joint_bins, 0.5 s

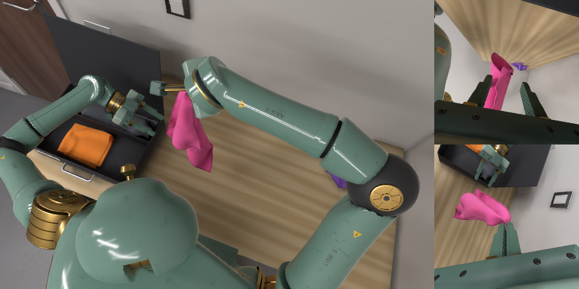R joints 145 13 -96 98 -89 75 -62, 425 79 1286, 43 39 -82, 63 51 58, 3. L joints 41 68 -39 105 152 -79 -53, 427 230 1011, 0 -88 -47, 100 -1 1, 52. Torso joints 331. Base. Camera 76 -100 1838, 39 13 -91, 36 -93 2

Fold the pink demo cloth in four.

128 128 128 128 128 128 128 11 123 112 122 135 104 146 131 108 128 128 128 128
